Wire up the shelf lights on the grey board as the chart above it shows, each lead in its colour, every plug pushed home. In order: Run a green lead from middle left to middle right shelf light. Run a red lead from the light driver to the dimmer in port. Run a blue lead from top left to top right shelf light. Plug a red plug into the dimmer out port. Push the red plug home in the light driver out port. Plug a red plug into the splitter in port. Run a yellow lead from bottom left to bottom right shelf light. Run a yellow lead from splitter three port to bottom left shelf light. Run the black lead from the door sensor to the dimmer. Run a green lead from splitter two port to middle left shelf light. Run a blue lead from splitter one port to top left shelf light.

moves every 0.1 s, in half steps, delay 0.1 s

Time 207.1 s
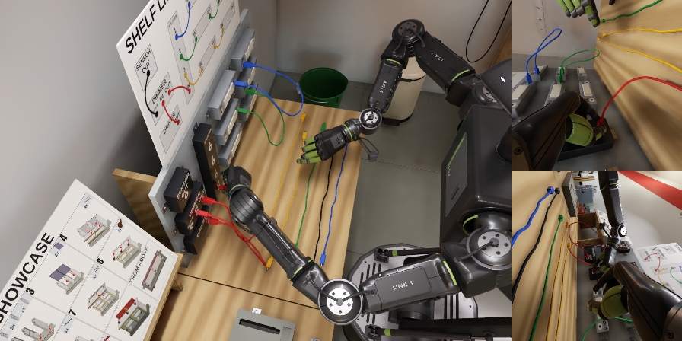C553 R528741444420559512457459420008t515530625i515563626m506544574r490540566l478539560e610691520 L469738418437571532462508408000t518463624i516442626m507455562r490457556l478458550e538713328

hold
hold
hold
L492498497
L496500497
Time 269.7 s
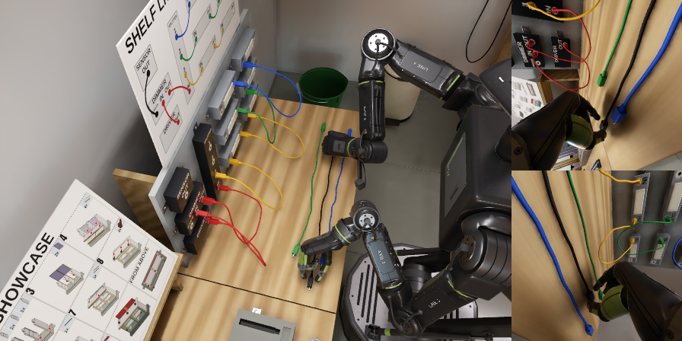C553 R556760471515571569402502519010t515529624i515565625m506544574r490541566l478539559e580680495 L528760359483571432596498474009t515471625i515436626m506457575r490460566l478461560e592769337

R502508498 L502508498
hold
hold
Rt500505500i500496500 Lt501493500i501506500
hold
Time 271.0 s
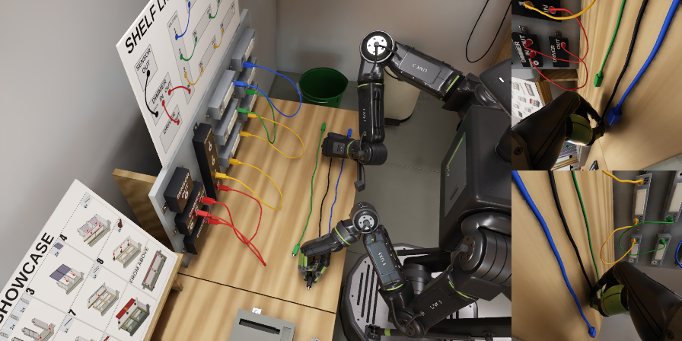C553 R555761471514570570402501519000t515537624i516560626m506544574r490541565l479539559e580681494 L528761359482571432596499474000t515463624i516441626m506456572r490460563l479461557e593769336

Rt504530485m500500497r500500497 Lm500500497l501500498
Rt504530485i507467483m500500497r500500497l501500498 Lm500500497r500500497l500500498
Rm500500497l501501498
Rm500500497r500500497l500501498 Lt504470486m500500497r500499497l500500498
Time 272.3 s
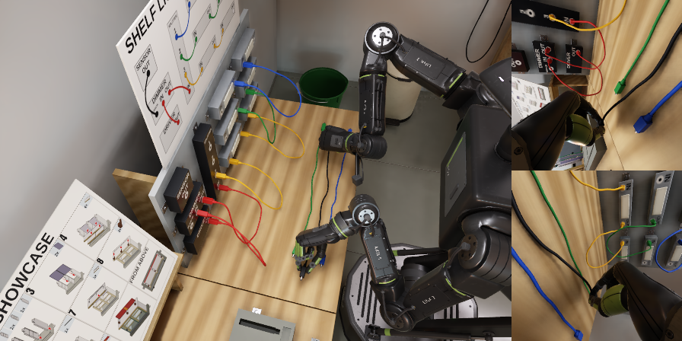C553 R550748467508573568402494518000t515537624i516559626m507545563r490542556l478542551e582671494 L521748362472573438594507465000t515464624i516441626m507455563r490458556l478459551e582766341

R467450452497472518500t502515495i503484494r500501500 L460458500508532503500t503482493i503519492
R468456448495470517500 L460464498506534501500t503479492i504522491
R467458450495470517500e504474490 L460468496504534499500t503476490i504525489
R467458450497468518500e504474490 L460468496505536497500t504473488i505527487
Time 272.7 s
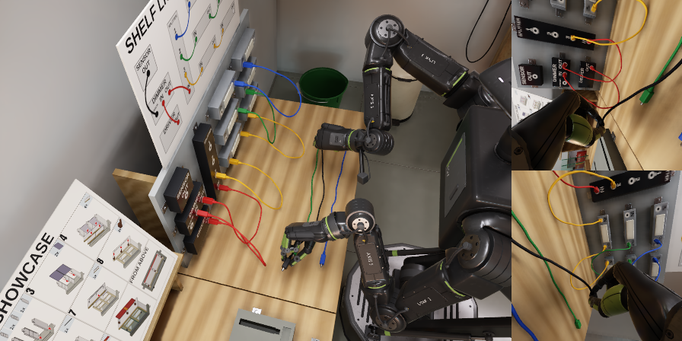C553 R541738457485575565402482498000t515537624i517559626m507545563r490543556l478542550e582666491 L510739363456575450582510444000t515464624i516442626m507455563r490457555l478458550e576763337

R467458450497466520500e507480497 L460468496504536499500t504470486i506530485
R467460450495466519500e508486499 L460468496504536499500t504469485i506531484
R467460450497468518500t503519493i502481493e506486499 L460468496505536497500
R467460452497468518500t503517494i502483494e508488501 L460468498504534499500
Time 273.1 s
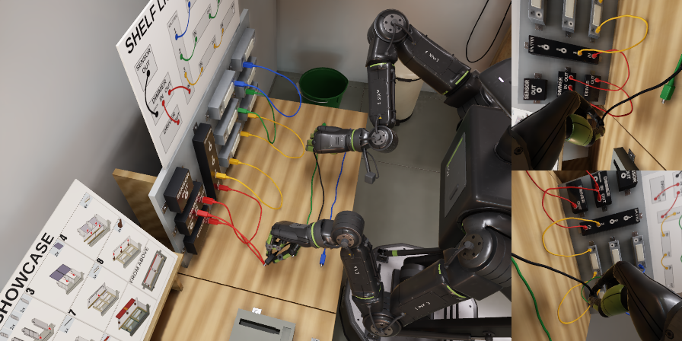C553 R533729445459572555409468475000t515536624i517559626m507545563r490543556l478542550e583662490 L501732362447578466564511424000t515463624i516442626m507455563r490457555l478458550e568757333

R465462452495468517500t503515495i502485495e509490508 L462470498504534499500
R463468454495466515500t503518493i503481492 L463472502506536499500
R459476455496466514500t504522492i503478491 L463478506508536501500
R456484457496466512500t504525490i504475489 L464484508508534503500
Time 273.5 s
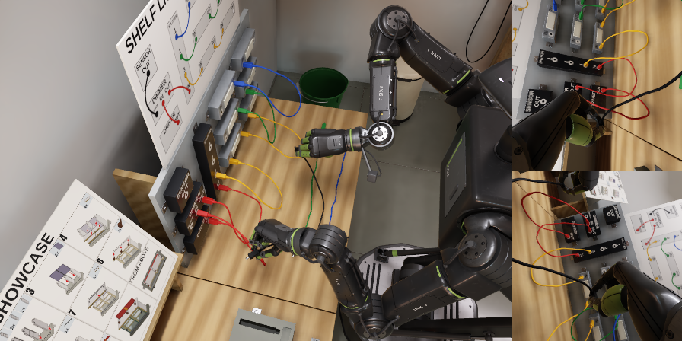C553 R525722435441568543420458457000t515537624i517559626m507545563r490543556l478542550e585660491 L492727363442579482545513412000t515463624i516442626m507455563r490457555l478458550e563753331

R454486458496464512500t504528488i503473487e501516508 L466486513508534503500
R454488458496464512500t505530485i502469484e500516510 L466486513508536503500
R454488458496464512500t506532484e496522510 L466486513508536503500
R452488458496464512500i506469484e492528509 L466488513508534503500
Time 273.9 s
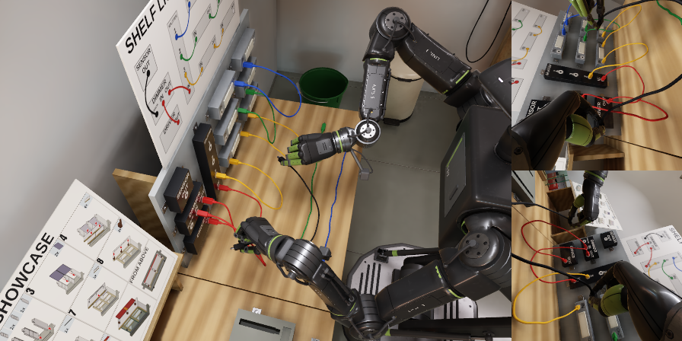C553 R512719422425563520441450437000t515537624i516559626m507545563r490543556l478542550e584664493 L483724366438578505516520403000t515463624i516442626m507455563r490457555l478458550e556746329

R452488460496464512500t506531485e491534509 L466488513507534505500
R453490462494466509500 L464486512507534505500
R457488467494468509500 L461484514507532507500
R461486480493472507500 L459484514505528509500
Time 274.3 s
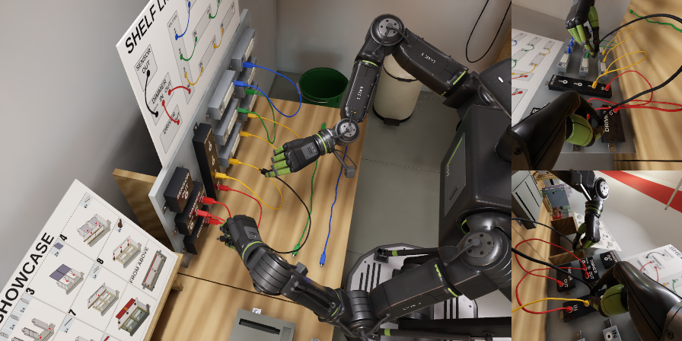C553 R501716412418557498463444425000t515537624i516559626m507545563r490543556l478542550e582672494 L474721369439575526490525404000t515463624i516442626m507455563r490457555l478458550e550738330

R468486495489480502500 L460484512504522513500
R479488505490488500500 L468486509502512512500t505472488i505529486
R489490506494492501500t505528487i505472486 L481490505500506510500t504475490i504526488
R497492506t505525489i504474488 L493492503t504483494i503518493m500499499
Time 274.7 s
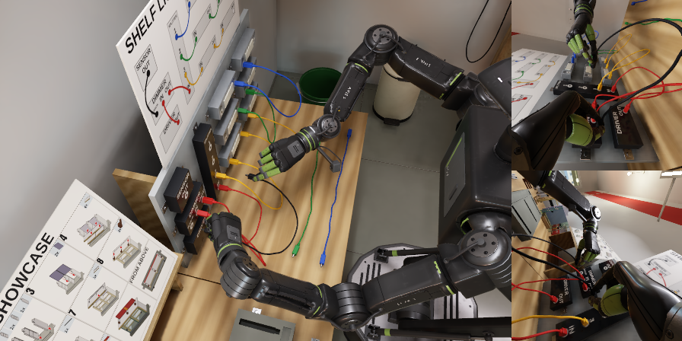C553 R495714409418555484474440425000t515537624i516559626m507545563r490543556l478542550e582680497 L465718372438570536475526407000t515463624i516442626m507455563r490457555l478458550e545732331

R501496504498500500500t504517493i503482493m500500499r500501499 Lt503486495i502516494
R502498500498500500500t504515495i502485495 L502498500
Lm500500501
hold
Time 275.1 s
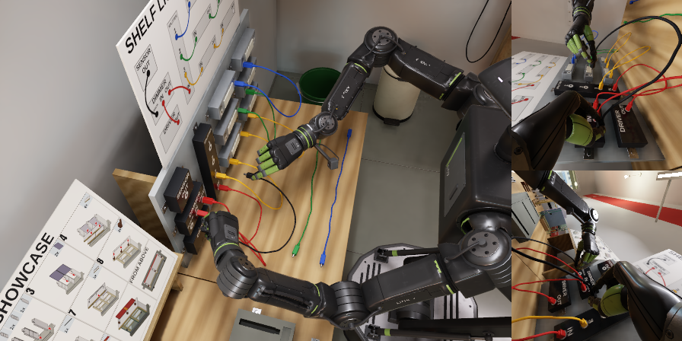C553 R494713410418555482475439425000t516537624i517559626m507545562r490543555l478542550e582680497 L465718372437568537474526407001t516464624i516442626m507454562r490457555l478458550e545732331

R504498501
hold
hold
Rt500515494i502484494m500500501r500500501 L499496504
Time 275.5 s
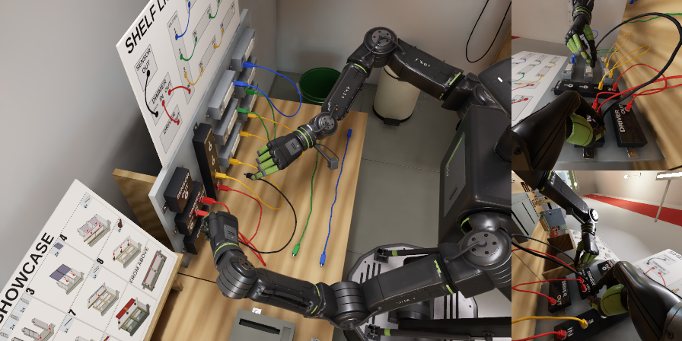C553 R494713410418555482475439425000t518537624i516559626m507545562r490544555l478542550e582680497 L465718372437569537474526407001t517464624i516442626m507454563r490457555l478458550e545732331

L493496505500502500500
L489494506
L487494506
L489496504
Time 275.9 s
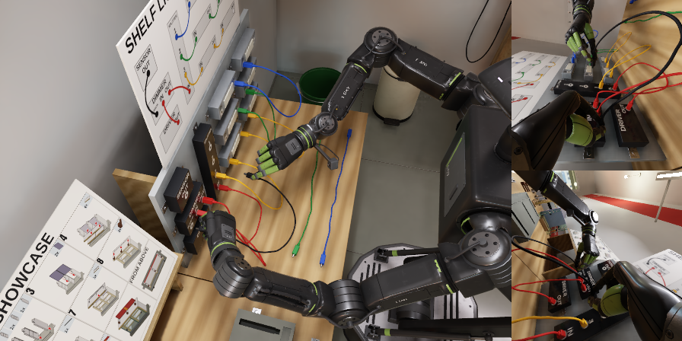C553 R494714410418555482475439425000t517537624i516559626m507545563r490544556l478542550e582680497 L462718373438569537473526407001t517464624i516442626m507454563r490457555l478458550e544729332

L493496503
L495496503
L495496503500502500500
L495496503500504500500t501485495
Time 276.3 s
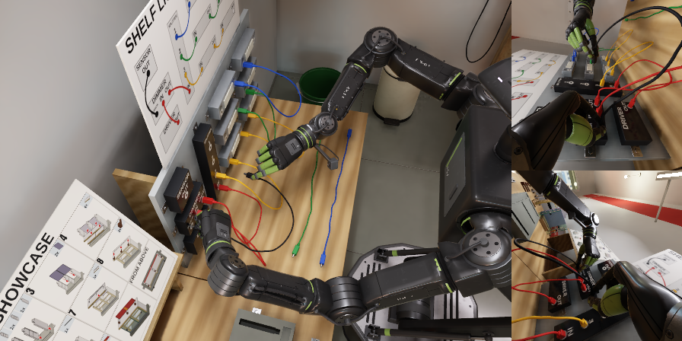C553 R494713410418555482475439425000t517537624i516559626m507545563r490544556l478542550e582680497 L460718373438569538473526407001t517464624i516442626m507454563r490457555l478458550e543727333

L494498501500504502500t501482493i504519492
L494500501500504502500t500479492i504522491
L494500501500504500500t501476490i504525489
Lt501473488i503527486
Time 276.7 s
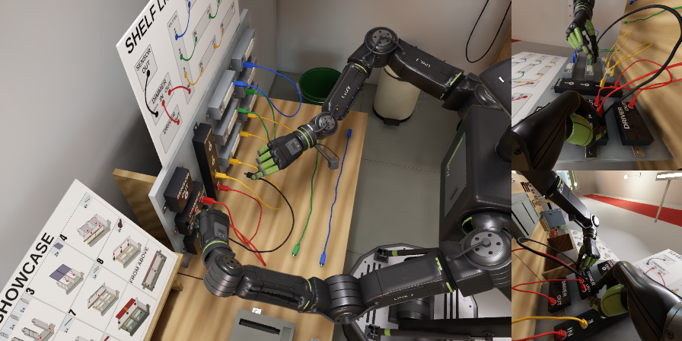C553 R494713410418555482475439425000t517537624i516559626m507545563r490544556l478542550e582681497 L459717373439568539470526408001t517464624i519442626m507454563r490457555l478458550e542725333

L497498504500500502500t502470486i504530484
Lt502469485i505531483
Li506531484
hold
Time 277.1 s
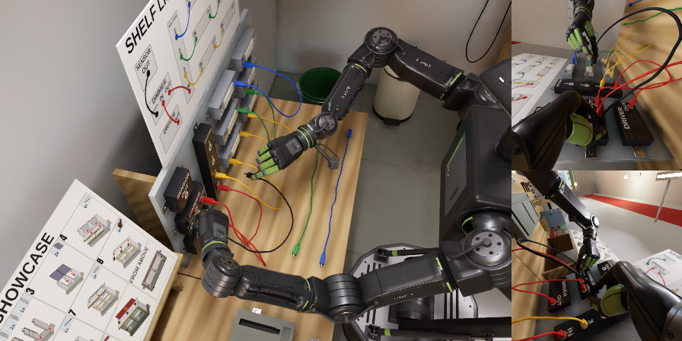C553 R494713410418555482475439425000t517537624i516559626m507545563r490544556l478542550e582681497 L459717374439568540469526409000t517464624i516442625m507454563r490457555l478458550e542725333

hold
L496498501500502502500
L496500501500506502500
L493500503502508502500
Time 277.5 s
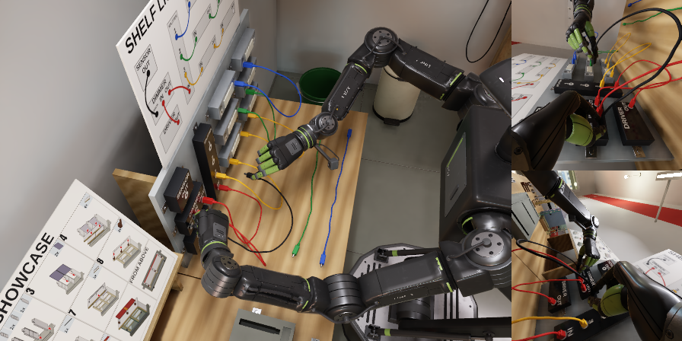C553 R494713410418555482475439425000t517537624i516559626m507545563r490544556l478542550e582681497 L459717373439568541467526409000t517463624i516442625m507454563r490457555l478458550e541724333

L491500505502506502500
L489498504
Rt500515495i503484494 L489498504
L487500506
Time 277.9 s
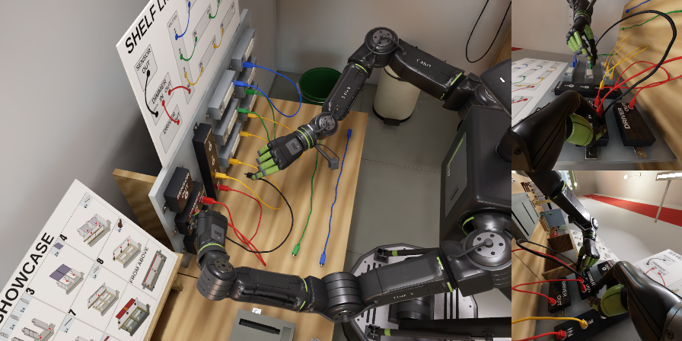C553 R495713409418555482475439425000t517537624i516559626m507545563r490544556l478542550e582681497 L459717373441567544463526411000t519463624i516442625m507454563r490457555l478458550e540722333

L485502506
Lt499470486i506532483
hold
hold
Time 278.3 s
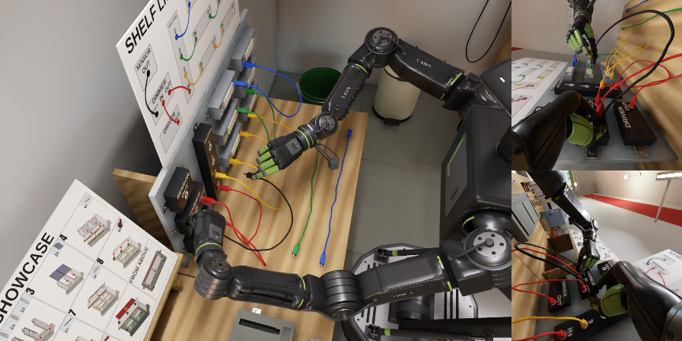C553 R495713410418555482475439425001t515536624i516559626m507545563r490544556l478542550e582681497 L458717374441567544463526411000t519463624i516442626m507454563r490457555l478458550e540721333

L495500503
L500500502
L502500500
L504500501t499477491i505525489
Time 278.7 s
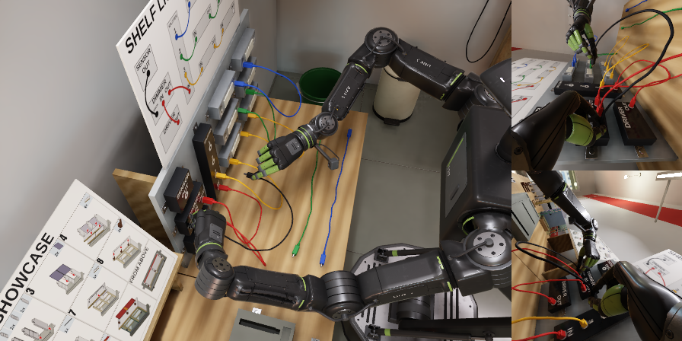C553 R494713410418555482475439425001t515536624i516559626m507545563r490544556l478542550e582681497 L458717374440567544463526411000t518463624i516442625m507454563r490457555l478458550e540722333

L504500501t500492497i502509497
Lt501501500i500499500
Lt501503500i500497500
Lt501505500i500495500
